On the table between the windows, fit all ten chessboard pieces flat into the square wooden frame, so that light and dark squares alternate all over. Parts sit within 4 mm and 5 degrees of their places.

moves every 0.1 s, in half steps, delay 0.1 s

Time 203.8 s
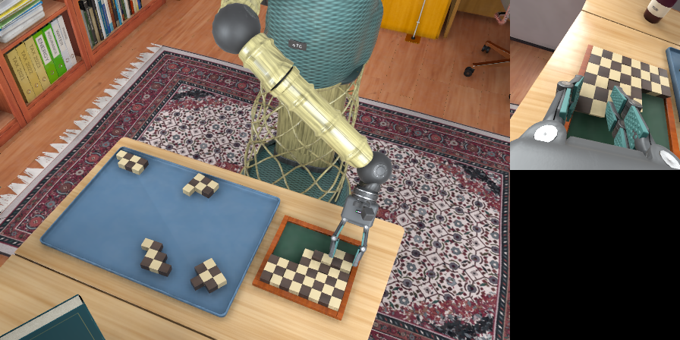C548 R559752404472573438409500541050e488647491

R499508498
R501504497
R501502497
hold
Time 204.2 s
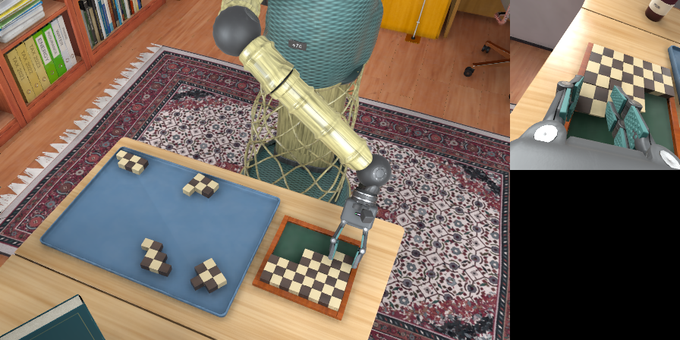C548 R559753404472573438409500541050e488648491

R499502498
hold
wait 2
R500502500500500500510
R500502500500500500509
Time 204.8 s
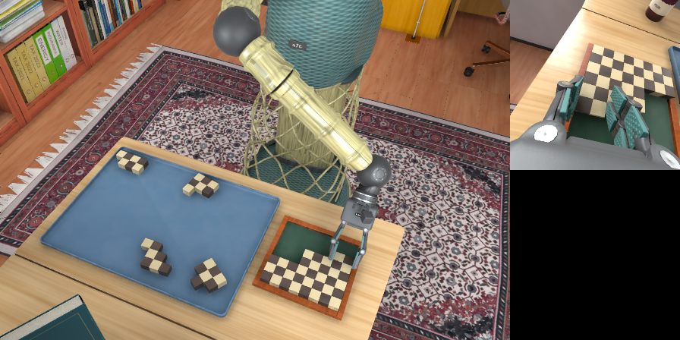C548 R559753404472573438409500541050e488648491

hold
hold
R500496500
R500484500
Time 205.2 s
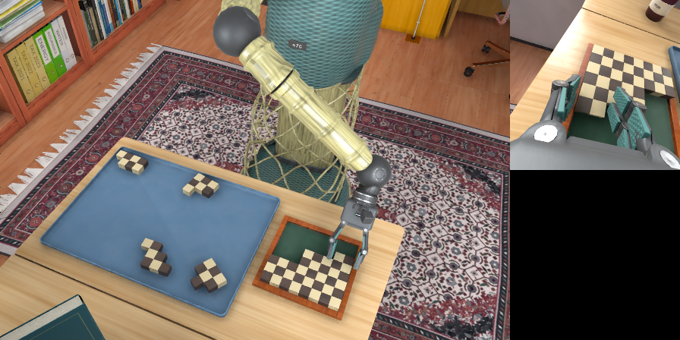C548 R559753404472573438409500541059e488648491

R496466500500500500508
R487450501
R468448501
R442456500
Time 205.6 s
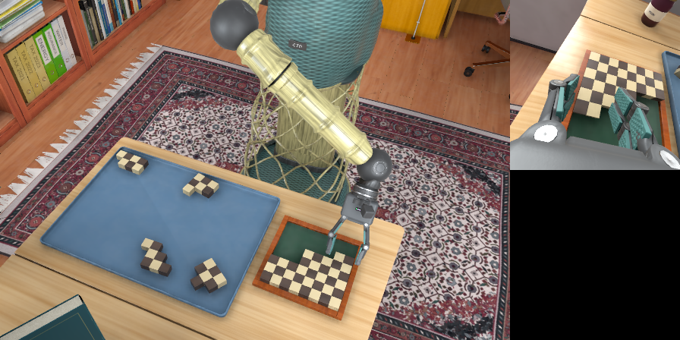C548 R557744404472573437409500540067e483641493

R417472501
R398488500500498500500
R391498500
R391502500500498500500e420470529
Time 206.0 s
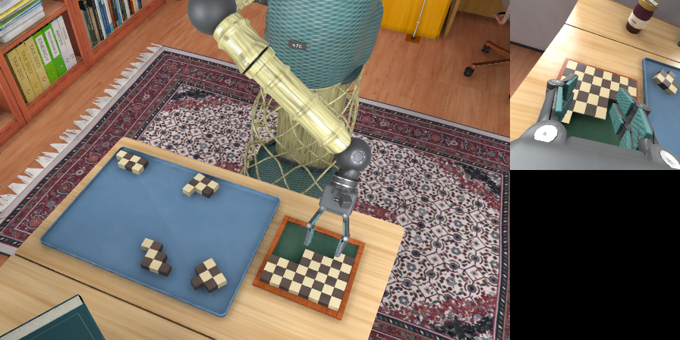C548 R538738404473573437408500540067e466635498

R391502500e421474531
R392500502502498499500e418476535
R389502501e419482536
R391504500500498500500
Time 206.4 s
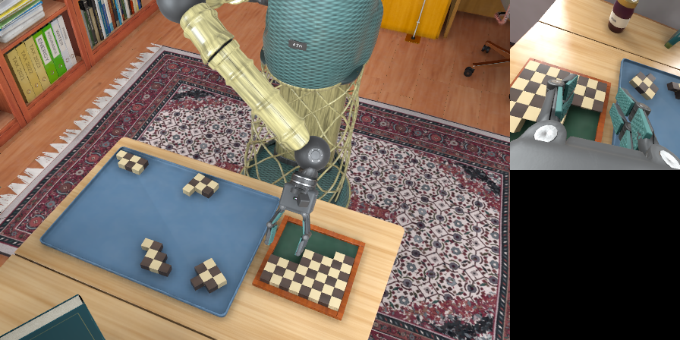C548 R514738404474573437407500538067e449632505

R392504502
R392502502
R391500500501498502500
R389502501
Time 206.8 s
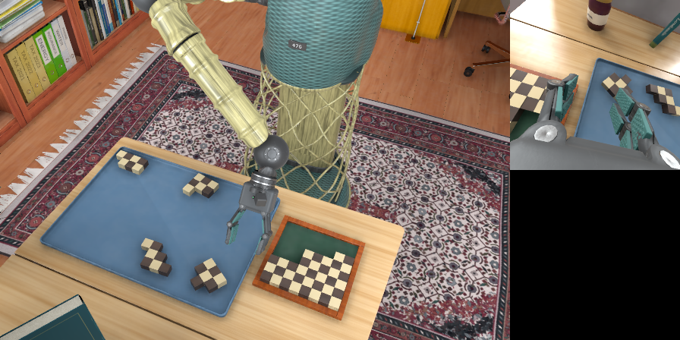C548 R489738404475573436407500537067e432631513

R392502502500498500500
R392502502
R393502500500498500500
R391502500
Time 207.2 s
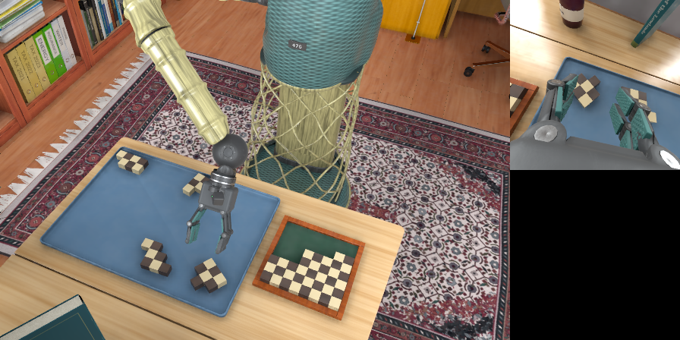C548 R465738405476573436406500535067e418632523

R396506501
R403510502500498500500
R419518501
R442528500
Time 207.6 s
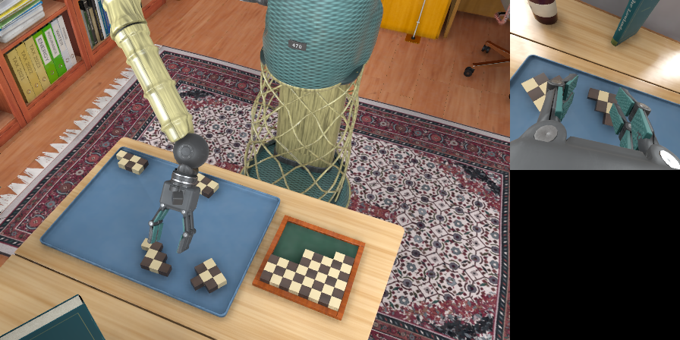C548 R443739405477573436406500534067e408634531

R462532499
R481528500
R496518500
R501510502
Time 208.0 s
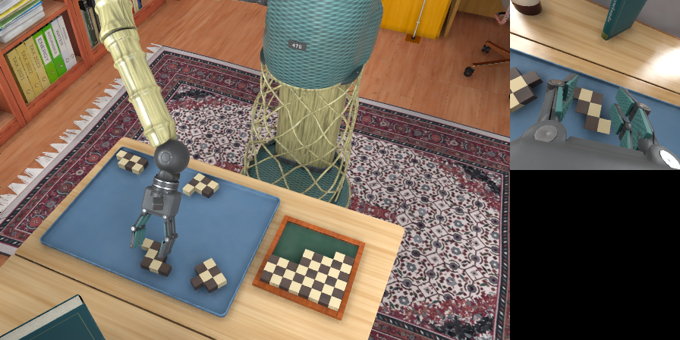C548 R435745405477573436406500534067e406638531

hold
hold
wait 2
R502512499
R503524498
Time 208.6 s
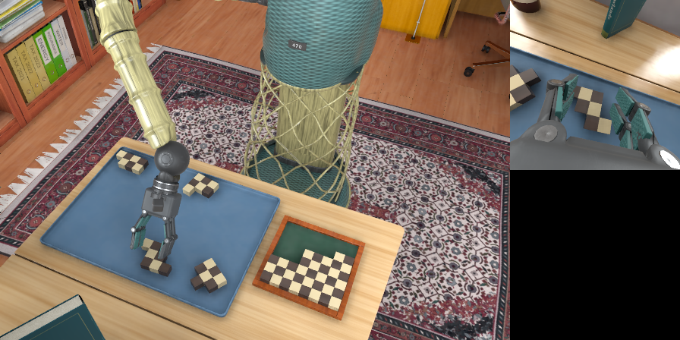C548 R435746405477573436406500534067e406639531

R502530496
R501526497
R501522502
R501514502
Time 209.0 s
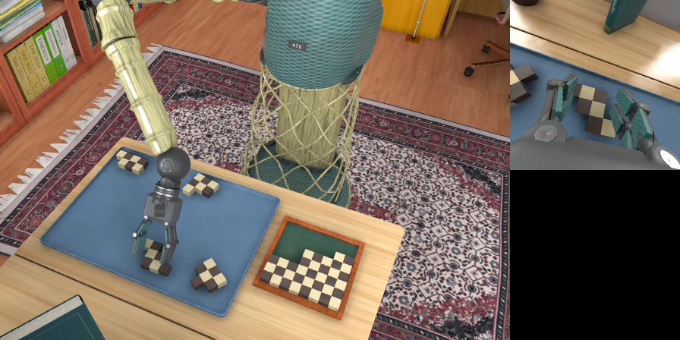C548 R436752405477573436406500534067e406643529

R500506500
hold
R500502500500500500460
R500502500500500500460
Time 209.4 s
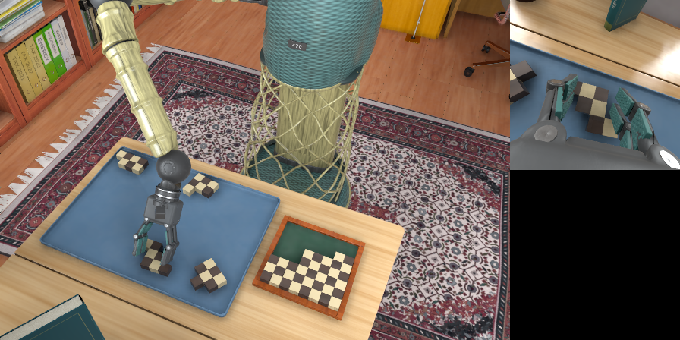C548 R436753405477573436406500534066e406643529

R500502500500500500460
R501502502500500500490
R501500502500500500490
R502490499500500500490
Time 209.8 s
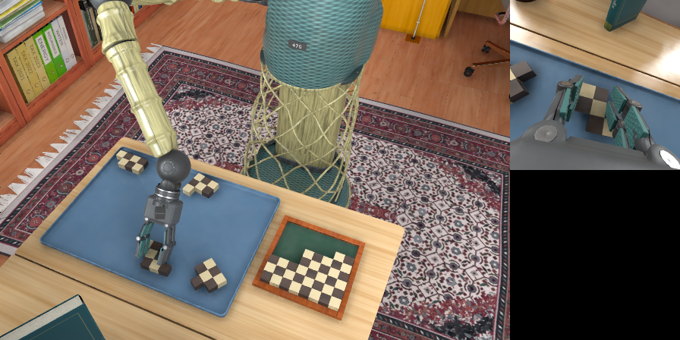C548 R436753405477573436406500534050e406643529

R502478499e504470507
R505464501e506458510
R513456502e507454512
R534460503e514460503
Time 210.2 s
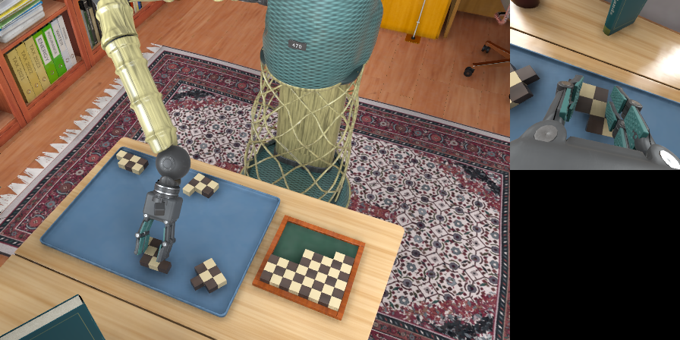C548 R436747405477573436406500534050e407637530

R560472506e520468495
R583486511500502500500e530474484
R598492512e539478475
R605498512500502500500e546482468
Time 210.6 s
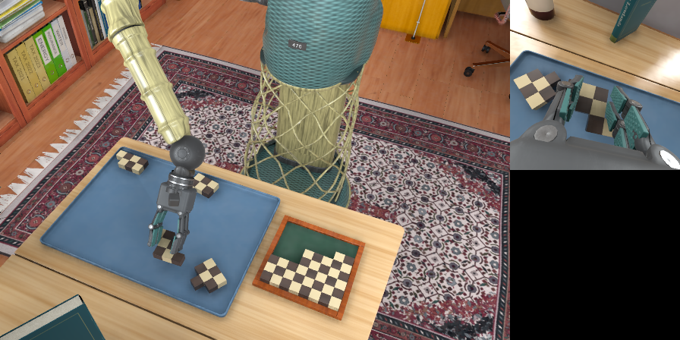C548 R451741407477573436406500535050e413633526

R606502514500502500500
R606502514500502500500
R606502514500502500500
R606502514500502500500
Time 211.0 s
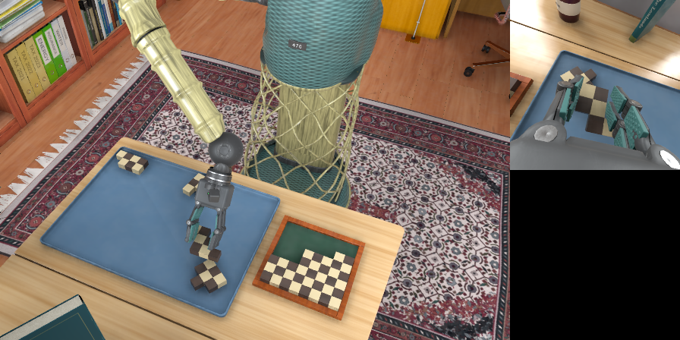C548 R474741409475573436407500536050e424632518

R608502513500502500500
R608502513
R605500512500502500500
R606502514
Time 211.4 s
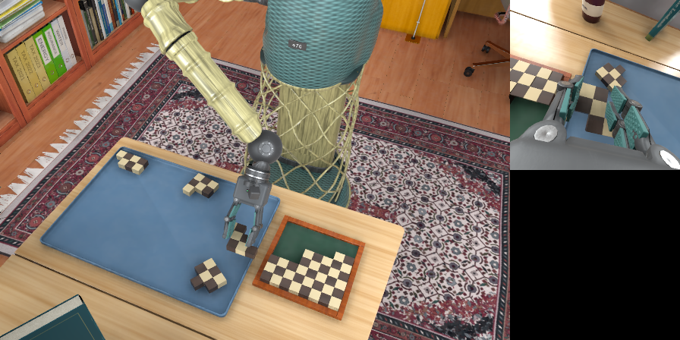C548 R497741412474573437407500538050e438632510

R606502514500502500500
R606502514
R606502514500502500500e578490475
R598502512
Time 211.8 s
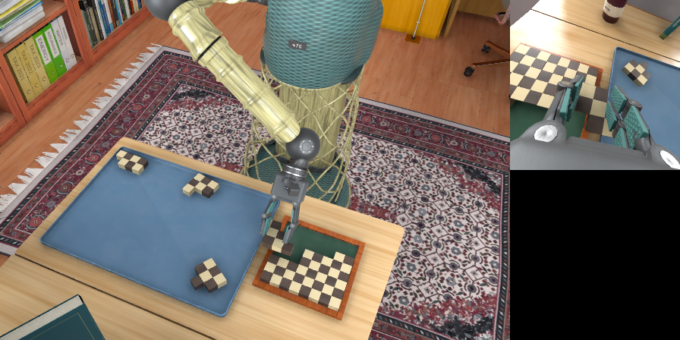C548 R521741415473573437408500539050e454633502

R588502511
R572504508
R558506507
R541508506499500498500
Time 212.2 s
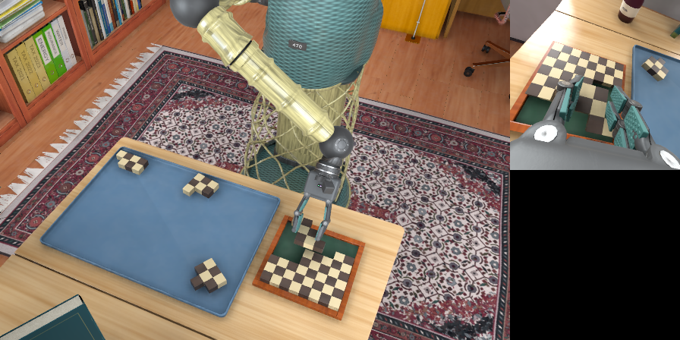C548 R539741417473573437408500540050e467635498

R525510504
R513510502
R503510501
R498510501
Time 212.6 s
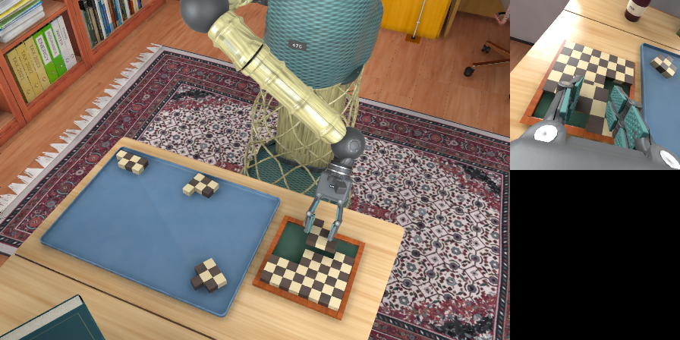C548 R544743418473573437408500540050e469636497

R498510501
R500508500
R500506500
R501504502
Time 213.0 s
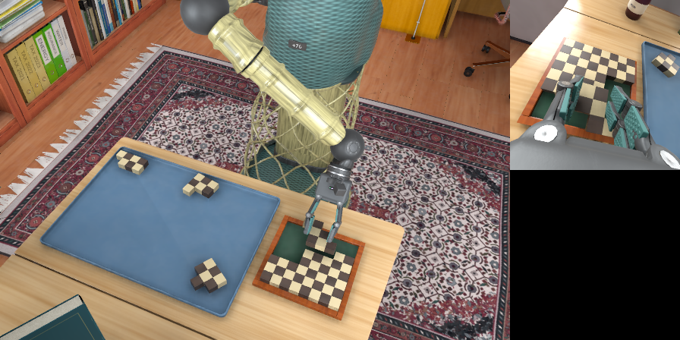C548 R544744418473573437408500540050e469637497

R501504502
hold
hold
hold
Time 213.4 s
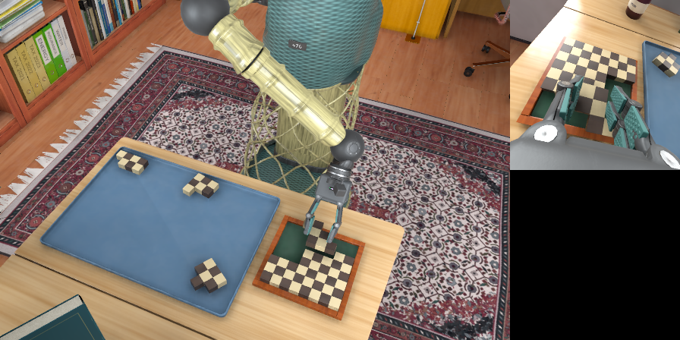C548 R544745418473573437408500540050e469638496

R500506500501502502500
R500512500
R500514500
R500512500
R501512502
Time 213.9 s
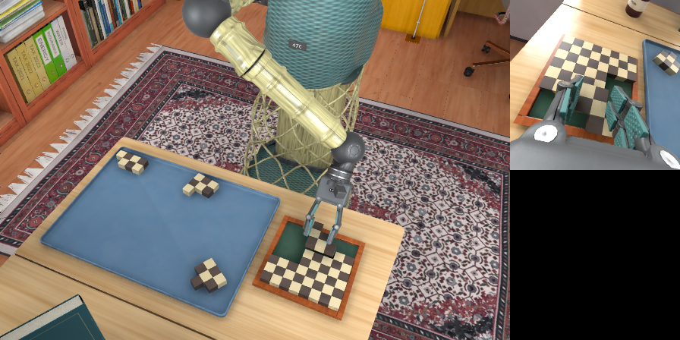C548 R543747418472573438409500541050e470639496

R502514499
R501514497
R501512497
R501516497
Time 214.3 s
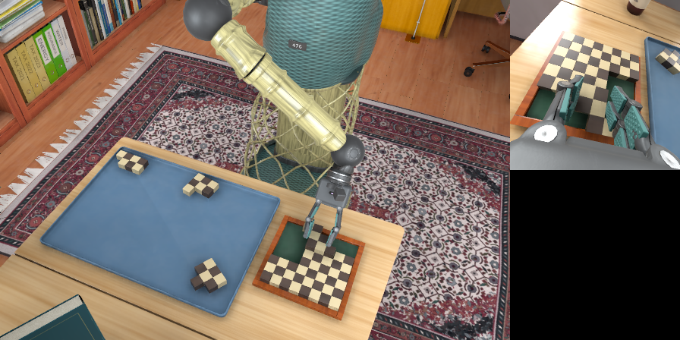C548 R544749417472573438409500541050e471641495

R502520499
R501516502
R501508502
hold
